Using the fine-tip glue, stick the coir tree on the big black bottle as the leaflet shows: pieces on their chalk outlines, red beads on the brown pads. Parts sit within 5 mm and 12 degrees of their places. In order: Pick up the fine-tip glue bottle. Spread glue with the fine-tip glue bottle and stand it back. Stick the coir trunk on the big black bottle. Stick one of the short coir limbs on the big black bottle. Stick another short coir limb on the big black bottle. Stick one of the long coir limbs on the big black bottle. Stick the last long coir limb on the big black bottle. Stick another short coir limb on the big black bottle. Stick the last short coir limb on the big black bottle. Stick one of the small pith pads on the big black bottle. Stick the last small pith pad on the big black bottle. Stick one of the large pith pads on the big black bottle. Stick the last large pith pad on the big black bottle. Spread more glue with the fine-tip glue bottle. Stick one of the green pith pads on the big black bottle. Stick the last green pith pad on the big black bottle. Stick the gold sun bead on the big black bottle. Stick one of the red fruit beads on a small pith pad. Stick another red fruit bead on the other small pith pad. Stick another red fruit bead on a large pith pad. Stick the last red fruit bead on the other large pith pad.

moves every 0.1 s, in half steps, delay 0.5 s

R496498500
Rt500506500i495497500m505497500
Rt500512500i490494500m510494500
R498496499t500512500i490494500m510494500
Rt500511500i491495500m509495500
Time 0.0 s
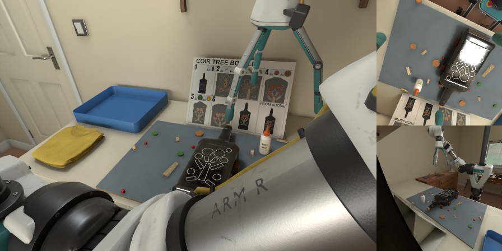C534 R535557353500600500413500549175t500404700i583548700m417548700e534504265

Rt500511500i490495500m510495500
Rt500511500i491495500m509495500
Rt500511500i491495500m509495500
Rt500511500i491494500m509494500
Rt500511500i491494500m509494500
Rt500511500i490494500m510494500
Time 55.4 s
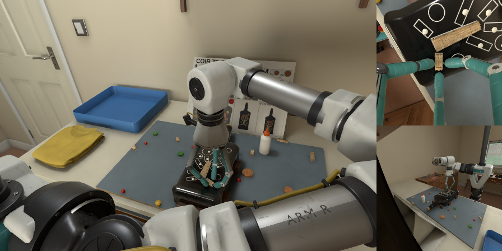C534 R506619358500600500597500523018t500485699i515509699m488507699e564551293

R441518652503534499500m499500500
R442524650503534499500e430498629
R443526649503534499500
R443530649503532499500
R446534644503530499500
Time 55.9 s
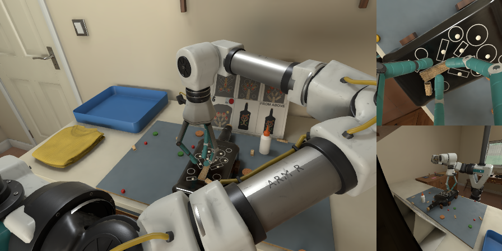C534 R499615377500600499599500511023t500482699i515509699m485509699e558545313

R449538636503524499500
R457536612503518499500
R467532581
R482524548504506500500
R490512522
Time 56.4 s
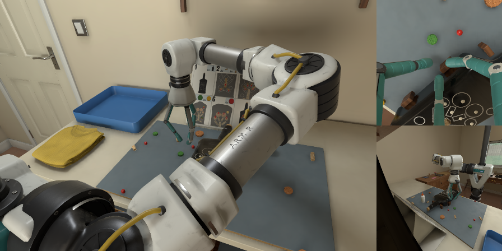C534 R487620410500600499599500487024t500482699i516509699m484509699e542544341

hold
hold
R498498499
hold
hold
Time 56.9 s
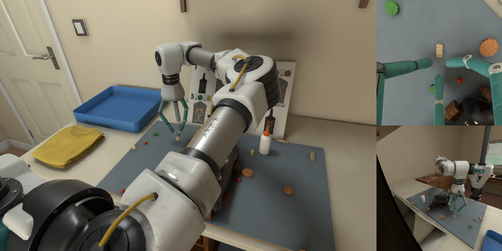C534 R479628433500600499597500474024t500482699i516509699m484509699e527551358

hold
R498520499
R499540497499502497500
R499554497
R497548498500502500500
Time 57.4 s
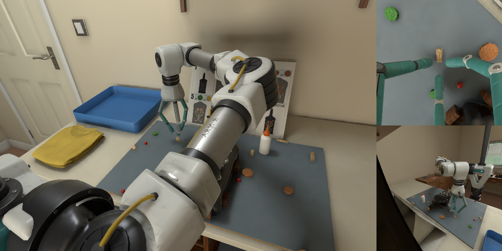C534 R479628433500600500597500474024t500482699i516509699m484509699e527551358

R497536498e502516504
R497526498
R498514499
hold
hold
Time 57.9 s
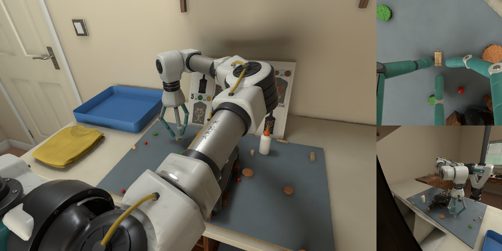C534 R479635433501600500596499473024t500482699i516509699m484509699e527553359

Rt500504500i496498500m504498500
hold
Rt500504500
Rt500504500i497498500m504498500
Rt500504500i497498500
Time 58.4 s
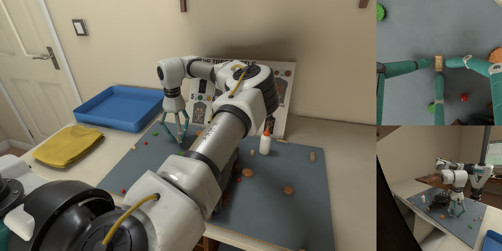C534 R479639433500600500596500473024t500482699i516509699m484509699e528555359

Rt500501500i499499500m501500500
Rt500504498i494496498m504497498
Rm505497498
Rt500505498i493495497m505497498
Rt500504499i494495498
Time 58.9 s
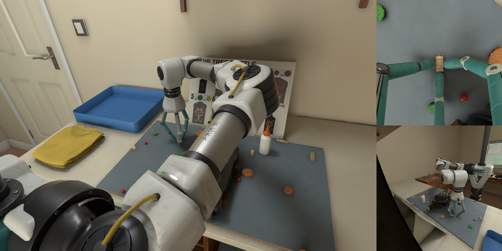C534 R479639433500600500596500473013t500487699i512507699m489506699e528555359

hold
Ri495496498m503499499
Ri494495498
Ri495496498
R497496498t500503500i495496499m502499500
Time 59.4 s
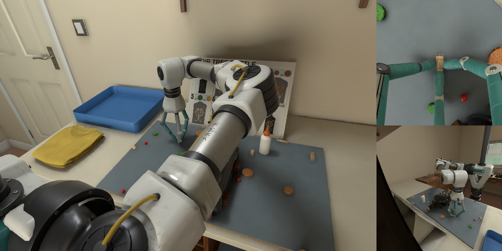C534 R479639433500600500596500473010t500489698i511507699m491505698e528555359

R497482498500502500500i496496499m502500500
R498464492500508500500
R504442464500528500500t500503499i495496498
R509430430500550500500m502499499
R514426395500578500500
R517430376500598500500
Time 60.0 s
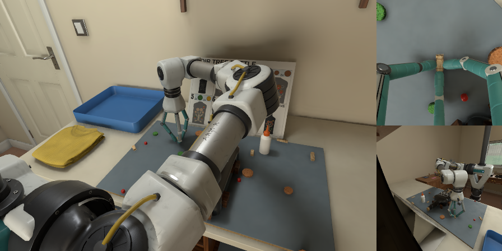C534 R479639433500600500596500473010t500489699i511507699m491505699e528555359

R518440371498608499500e557440411
R517448373497612501500i495495498m503499499e552444407
R517454376497614501500t500504499i494495498m504498499
R517458373497616501500t500504498i493495497
R518460367497614501500
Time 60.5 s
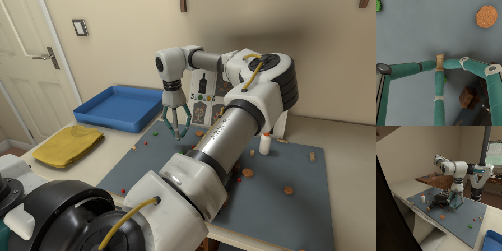C534 R481626418500600501578501437010t500489699i511507699m491505699e537545348

R519464363497612501500e540460385
R519472363497598501500
R517482373497580501500
R512500399497552501500
R508514432497528501500
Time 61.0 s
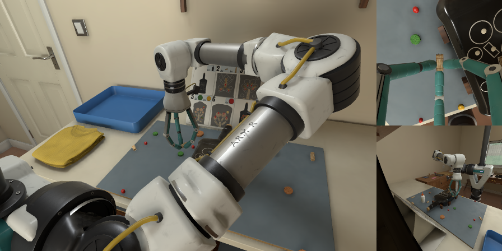C534 R485617394500600501514501401010t500489699i511507699m492505699e545535331

R504516464i495495498m502499499
Rt500503499i496495498m501500499
hold
hold
hold
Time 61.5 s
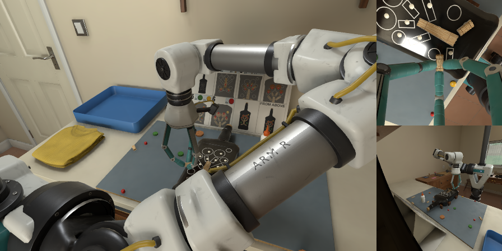C534 R490613368500600501455501411010t500489699i511507699m491505699e553530308

R496510500498502499500
R496522500500504500500
R496530500
R497526498
R497520498
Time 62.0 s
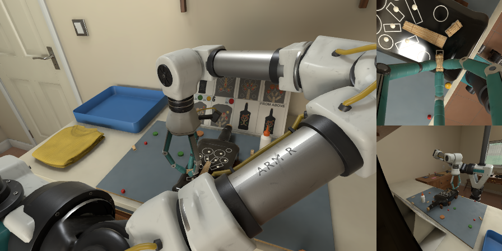C534 R490615365500600500453500412010t500488699i511506699m491505698e555531305

R497514498
hold
R497504501t500502500i496497499m501500500
R497498501t500501500i499499500
Rt500499500i501500500m499500500
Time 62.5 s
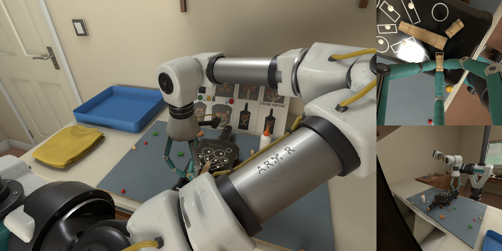C534 R490620365500600500451500413010t500488699i511506699m491505698e555533307

Ri501501500m499501500
Rt500498500i502501500m498501500
hold
hold
hold
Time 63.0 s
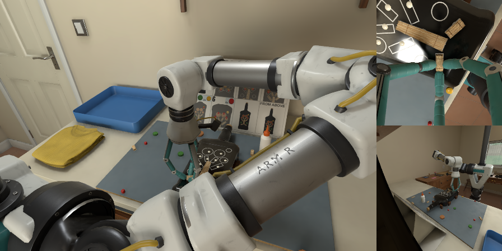C534 R490621365500600500451500413011t500488699i511507699m491506698e555533307

R498476499i501500500
R505454503501498498500e497486482
R534434521501494498500m499501500e500486469
R566426542500490500500t500497500i502501500m496502500
R599432561500488500500m496502501
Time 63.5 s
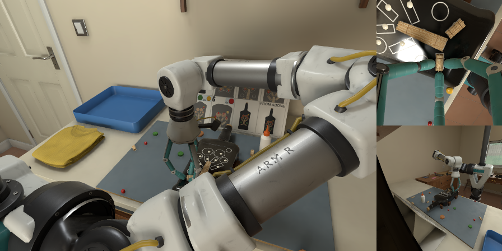C534 R490621365500600500451500413015t500486699i512508699m489507698e555533307

R619442571500484500500t500497500i502501500
R629456577499480497500
R632466579499478497500e507518507
R634476580499476497500e503514518
R635482582501476498500e500514526
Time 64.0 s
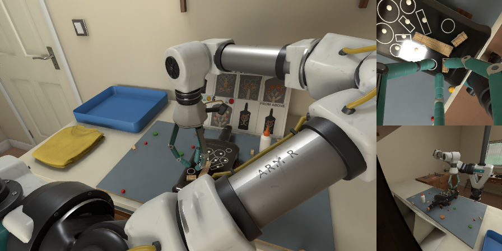C534 R497611369500600500454500411019t500484699i514508699m486508699e555531303

R635488582501474498500e498516537
R635496582501474498500
R635504582502474497500
R634512580502476497500
R633524582502476497500
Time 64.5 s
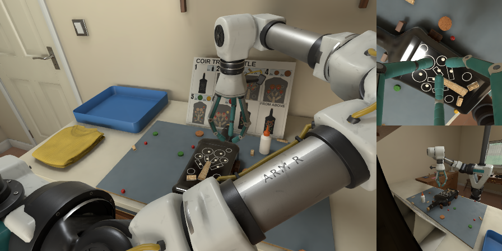C534 R525603386500600499468499405023t500482699i516509699m485509699e557535303

R629536580502478497500
R624554577502478497500
R614572570502480497500
R592590556502484497500
R566598542502488497500
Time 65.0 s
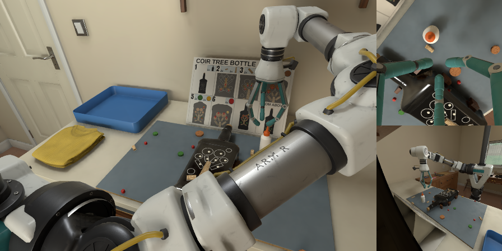C534 R555603404499600499486499401023t500482699i516509699m485509699e556539314

R537584524
R517560511502496497500
R504532505
hold
hold
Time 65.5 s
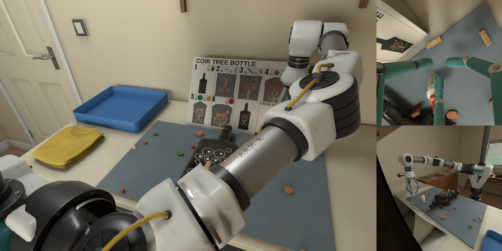C534 R581620420499600499502499400023t500482699i516509699m485509699e550553336

hold
hold
R495520497500502500500
R493542496500504500500
R494554494
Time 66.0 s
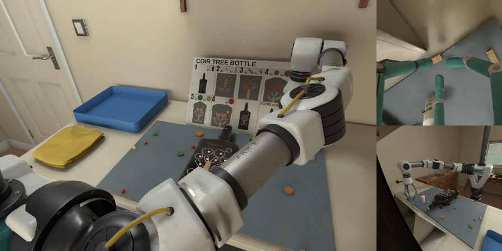C534 R584628421500600500503500400023t500482699i516509699m485509699e549557338

R497550498500504500500
R497536498
R497526498
R497512498
hold
hold
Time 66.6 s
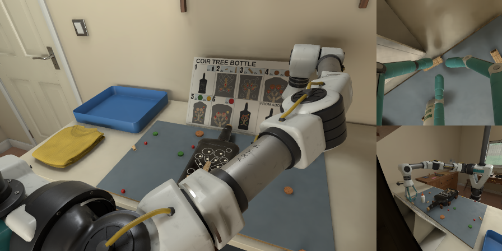C534 R583634421500600500502500400023t500482699i516509699m485509699e550560337

R497500498t500502500i498499500m502499500
Rt500504500i497498500m504498500
Rt500504500i497498500
Rt500504500i497498500m504498500
Rt500504500i497498500m503498500
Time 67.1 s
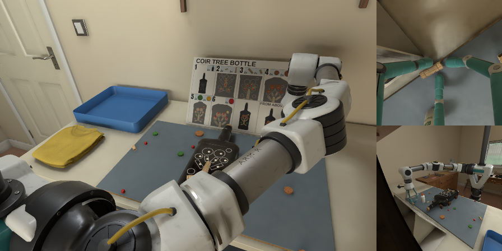C534 R583639421500600500501500400023t500482699i516509699m485509699e551563337

Ri497498500
Rt500502499i497499499m503498499
Rt500504498i494497498m507496498
Ri495497498
Rt500505499
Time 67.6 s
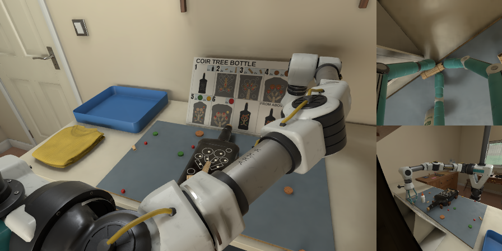C534 R583639421500600500501500400014t500487699i512507699m488507699e551563337

Rm506495498
hold
hold
Ri497499499m506494498
R499498497
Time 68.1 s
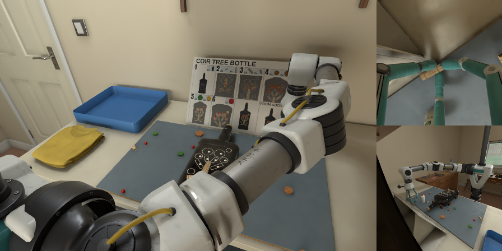C534 R583639421500600500501500400010t500488699i509505698m489507699e551563337

R499482497
R497460498500496500500
R487418494501488498500t500504499i499499500m505494498e494458501
R475382487501480498500t500503499i500500501m504495498
R454362471500470500500m504494498
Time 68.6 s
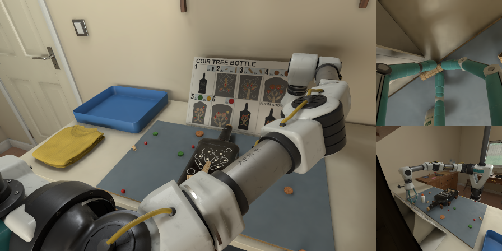C534 R583639421500600500501500400010t500489699i509505698m489507699e551563337

R432362454500462500500i499500500
R404380439497454501500t500504499i497498499m505495498
R384402426498450499500
R367432415497446501500t500505498m506495497
R359456408499444502500i497499498m506494497
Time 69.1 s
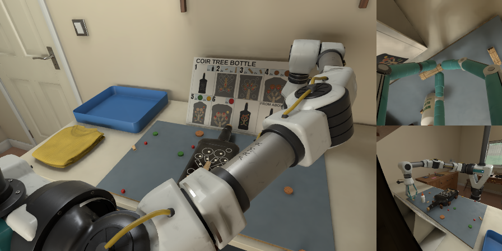C534 R580623419500600501511501401010t500488699i509505699m489506699e551553333

R356480406499444502500e524488418
R353496406498446503500e519494429
R353512406496450502500
R355528408496454502500
R365542414498462503500
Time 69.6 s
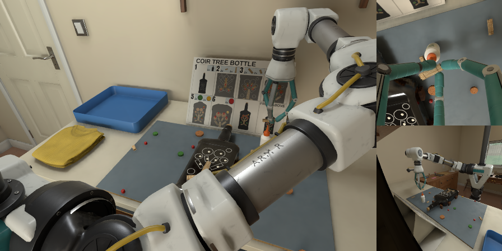C534 R560604406501600501542500409010t500488699i509505699m490506699e555542318

R380550424498472503500e510514478
R412550444498484503500e510516485
R442546465i498499500
R470530483
R485514493499498502500t500503499i501500500m504495498
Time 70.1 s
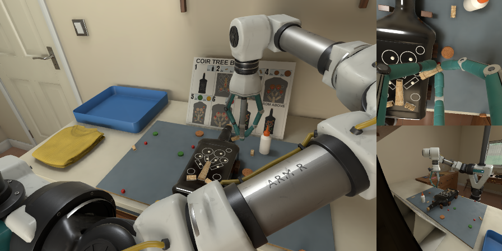C534 R530606386502600500573499431009t500488699i508505698m490506699e559540304

hold
Rt500504499m505495498
Ri497499499
hold
R498504499i499499500
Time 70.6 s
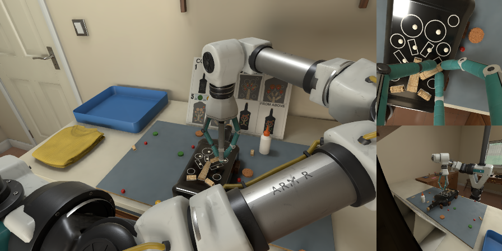C534 R515615377501600500579500439010t500488699i509505699m490506699e561542301

R500516500
R500526500
R500528500
R498524499
R498516499
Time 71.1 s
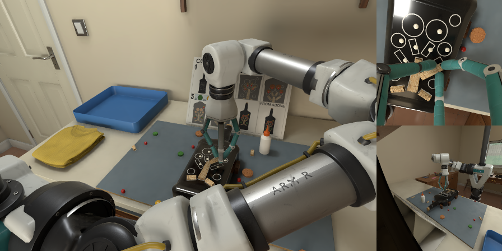C534 R515615377500600500579500439010t500488699i509505698m490506699e561543301

R498510499
R497504501
Rt500502500i499500500m502497499
R497498501t500499500i499500500m500499500
Ri501500500m499500500
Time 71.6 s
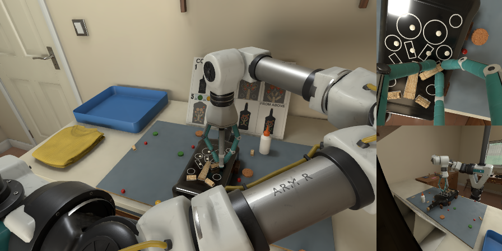C534 R515621377500600500579500439010t500488699i509505699m490506699e561545301

Rt500498500i502501500m498501500
Rt500498500i503501500m498501500
R497498498i502501500
hold
Rt500499500m499501500
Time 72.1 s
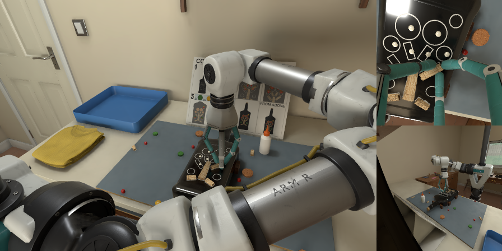C534 R515621377500600500579500439012t500487699i509505699m489507699e562545301

Rt500499500
R497494501m499500500
R502478501500502500500
R510462504500506500500i501501500
R545460515500518500500e502494482
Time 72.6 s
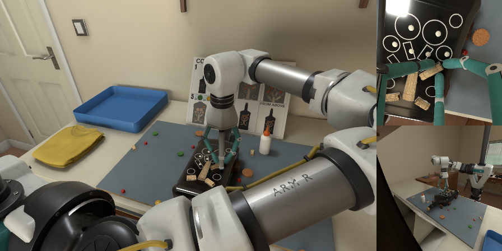C534 R515621377500600500579500439016t500485699i512506699m487508699e562545301

R585470526500532500500t500498500i503502500m498501500e504500479
R626490537500550500500t500497500e508510477
R648504542501564498500i502502501e508518488
R659516544501576498500e507520497
R662522547501584498500e504520512
R663526545501590498500e502518523
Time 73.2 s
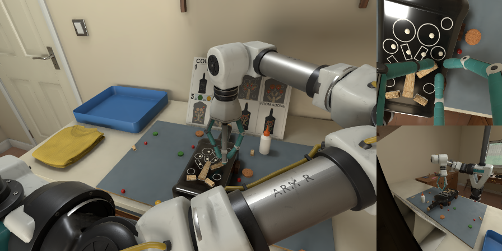C534 R522616379500600500574500432019t500484699i513507699m486508699e562544299

R662528547499590497500e498516541
R662530547499588497500
R660532547500582496500
R652530545502570497500
R636526539502556497500
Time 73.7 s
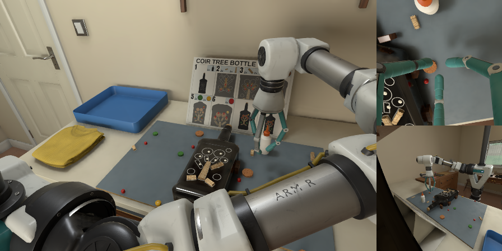C534 R552618388499600500534500406023t500481699i516509700m485509699e562547299

R607522530502536497500
R575516524500520496500
R539508513
hold
hold
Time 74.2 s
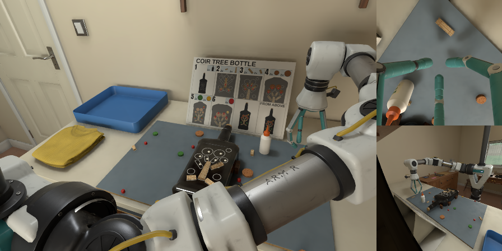C534 R586625398499600500474499403023t500481699i515509700m485509699e561551310

hold
hold
R497518501
R497538501500502500500
R497552501
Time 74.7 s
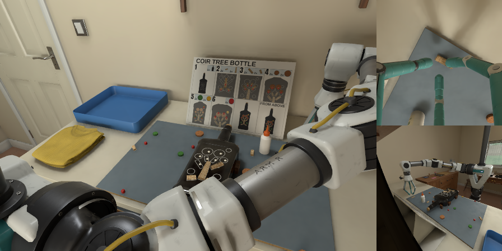C534 R600628402500600500462500407023t500481699i515509700m485509699e558556321

R496548500
R496536500
R497526498
hold
hold
Ri501500500
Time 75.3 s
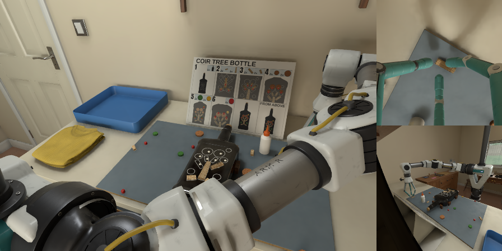C534 R600634402500600500462500408023t500481699i515509700m485509699e559558322

R496500500t500504500i496497500m503498500
hold
Rt500504500m503498500
R496500500t500504500i496498500m503498500
Rt500504500m503498500
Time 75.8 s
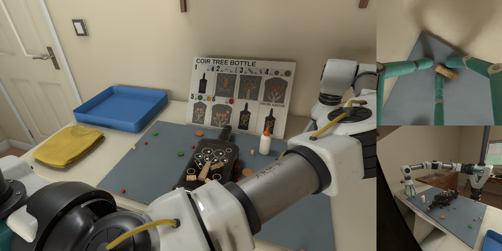C534 R600639402500600500462500408023t500481699i515509699m485509699e559561321

Rt500501499i496498499m503499499
Rt500503499i493496498m506497498
hold
Rt500504499i493496498m506497498
Ri493496498
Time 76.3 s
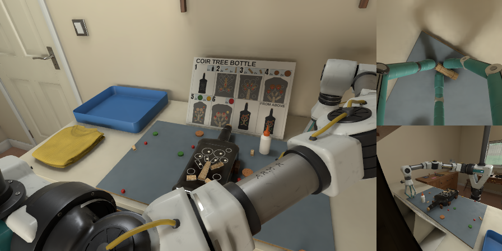C534 R600639402500600500462500408014t500487699i512507699m488506699e559561321

hold
Ri493497498m507498498
Rt500501500
Ri493498498m508499498
R496496500
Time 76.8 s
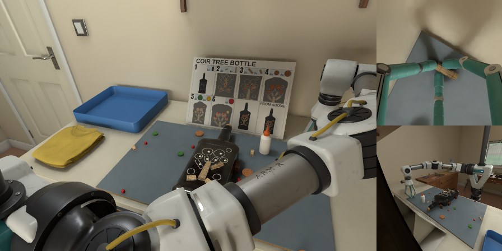C534 R600639402500600500462500408010t500489698i511506699m490505699e559561321

R494484498
R488468497500498500500
R458448492501492498500i492498498m507499498
R424438485501486498500
R386436477500478500500e510454443
